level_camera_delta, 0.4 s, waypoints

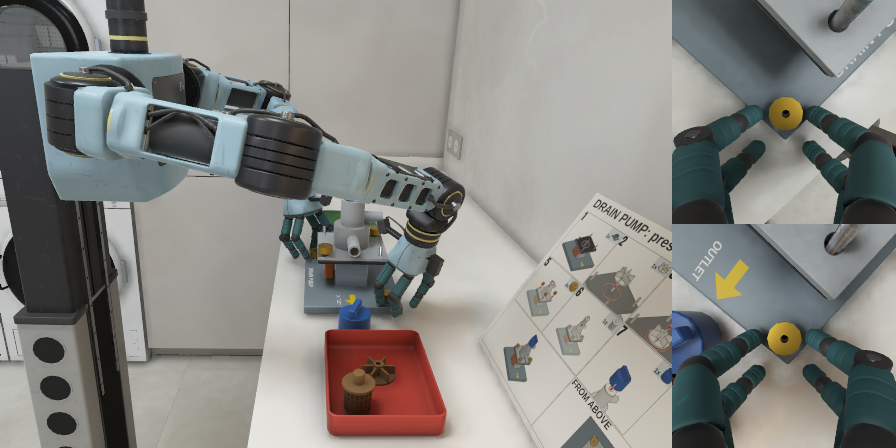R 128 431 812, -18 97 19, 72 0 69, 36, tips 19 -26 131, 19 26 131, -19 26 131, -19 -26 131. L -43 430 1033, 19 97 -18, -70 0 -71, 36, tips 19 26 131, 19 -26 131, -19 -26 131, -19 26 131. Base. Camera 463, 1 34 94, 100 -4 0

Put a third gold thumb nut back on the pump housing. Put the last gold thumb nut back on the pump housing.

R501500500500498500489t500505500i500494500m500495500r500510501 L499501499500499500482t500490500i500510500m500505500r500495500 B500500500
